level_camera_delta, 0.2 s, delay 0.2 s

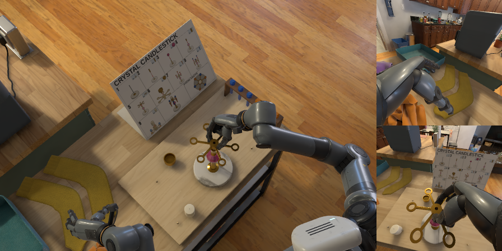R 46 1179 566, -32 86 -39, -60 14 79, 13, tips 16 26 123, 25 64 125, 6 45 63, -13 42 57. L -359 1212 342, -16 71 68, 98 0 22, 96, tips 17 13 122, 29 -106 123, 6 -107 125, -18 -107 121. Camera 2229, -3 88 47, 100 4 0

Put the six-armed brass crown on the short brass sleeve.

R500502500500500500487t504514497i499487495m500500500r500501499 L500500500
